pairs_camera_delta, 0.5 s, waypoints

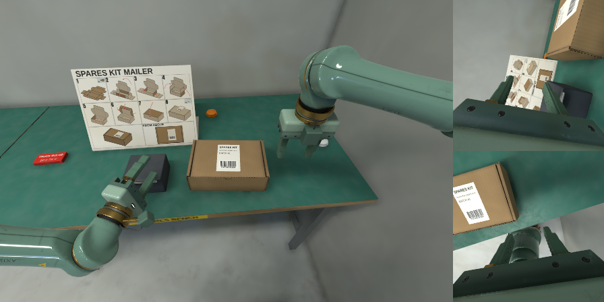R 172 5 474, 0 65 76, 100 1 -1, 60. L -211 47 505, 26 -70 66, 0 69 73, 60. Base. Head 0 47. Camera 1350, 0 -68 -73

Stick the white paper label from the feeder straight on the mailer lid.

done
